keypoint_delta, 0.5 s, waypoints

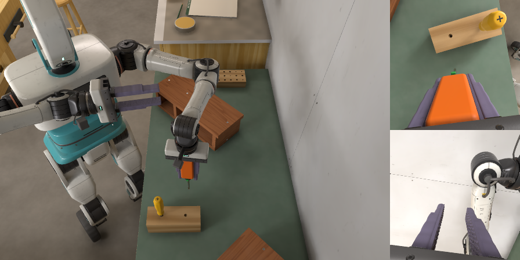R -115 662 652, 99 0 17, 0 100 0, 40. L -32 974 581, 0 100 0, -99 0 13, 42. Base. Camera 1180, -1 78 62, 100 1 0

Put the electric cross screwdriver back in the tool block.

R499501501501498498501498499 L496509418510500490491499505 B500500500
